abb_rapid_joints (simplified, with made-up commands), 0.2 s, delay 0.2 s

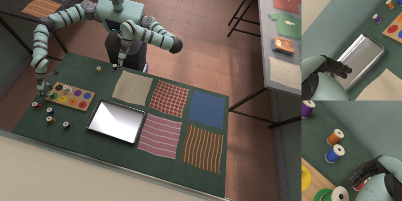R joints 104 58 -85 64 -119 63 -157, 755 -272 860, 0 0 -100, 100 -8 0, 46, tips 12 10 105, 17 69 105, 3 69 106. L joints 106 75 -50 128 122 -120 117, 485 161 1014, 0 0 -100, -100 0 0, 81, tips 13 10 103, 18 -89 104, 3 -89 105. Torso joints 118. Base. Camera 1029 430 1754, -42 -4 -91, -26 96 8
T_ROB_R: MoveAbsJ [103.6,58.0,-84.5,63.5,-119.0,62.8,-156.6], v10, fine, tool0;
T_ROB_R: g_MoveTo 45.7;
T_ROB_R: Set_thumb [12.4,10.3,104.7];
T_ROB_R: Set_index [17.4,68.7,105.4];
T_ROB_R: Set_middle [3.4,68.6,105.5];
T_ROB_L: MoveAbsJ [106.3,74.5,-50.4,127.8,122.0,-119.9,117.4], v10, fine, tool0;
T_ROB_L: g_MoveTo 80.6;
T_ROB_L: Set_thumb [12.7,10.3,103.3];
T_ROB_L: Set_index [17.8,-89.0,104.3];
T_ROB_L: Set_middle [3.4,-89.5,105.3];
Set_torso [118.1];
Set_base [0.0,0.0,0.0];

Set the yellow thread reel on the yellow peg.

T_ROB_R: MoveAbsJ [107.0,64.0,-85.7,79.3,-123.4,67.1,-148.8], v400, fine, tool0;
T_ROB_R: g_MoveTo 48.3;
T_ROB_R: Set_thumb [12.4,9.4,104.7];
T_ROB_R: Set_index [17.3,69.0,105.4];
T_ROB_R: Set_middle [3.4,69.6,105.5];
